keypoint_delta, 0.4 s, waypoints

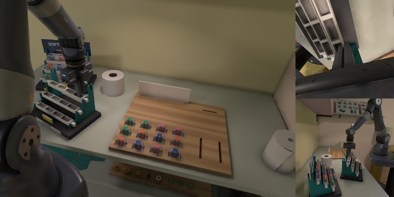R -240 460 665, -1 100 1, 53 0 85, 2. Base. Camera 1320, 3 58 82, 100 -5 0

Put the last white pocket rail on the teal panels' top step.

R501501500495500493504500507
